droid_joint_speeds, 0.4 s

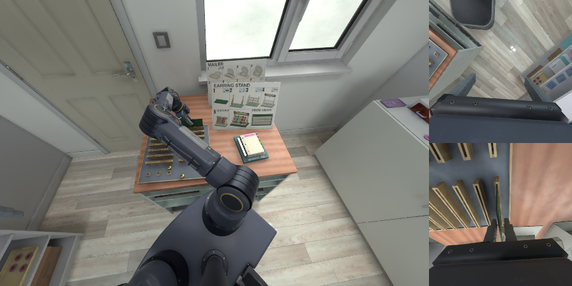R joints -14 77 -69 58 25 73 105, 556 -390 83, -28 -32 -90, 75 -66 -1, 16. L joints 3 19 -9 82 -17 75 -8, 471 358 301, 0 0 -100, 0 100 0, 110. Torso joints 574. Base. Head -46 56. Camera 23 -51 756, 39 -40 -83, -72 -69 0

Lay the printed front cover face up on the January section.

[-0.01, -0.01, 0.00, 0.01, -0.01, 0.01, 0.00, 1.00, 0.00, 0.00, 0.00, 0.00, 0.00, 0.00, 0.00, 0.00, 0.000, 0.000, 0.000, 0.000, 0.00, 0.00]
